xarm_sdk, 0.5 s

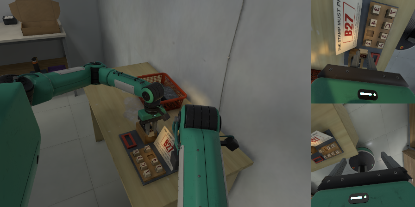R 552 -125 295, 0 0 -100, 0 -100 0, 110. L 551 248 126, -1 -1 -100, -97 -22 1, 21. Camera 374 -409 780, 23 78 -59, 97 -24 5
right.set_servo_cartesian([551.9, -125.0, 294.7, 179.9, 0.1, 0.0])
right.set_gripper_position(850)
left.set_servo_cartesian([551.2, 248.2, 126.1, 179.3, -0.6, -77.1])
left.set_gripper_position(161)

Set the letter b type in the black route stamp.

right.set_servo_cartesian([551.7, -124.6, 295.0, 179.9, 0.1, 0.0])
left.set_servo_cartesian([558.9, 312.7, 128.0, 179.2, -0.5, -77.1])
left.set_gripper_position(0)
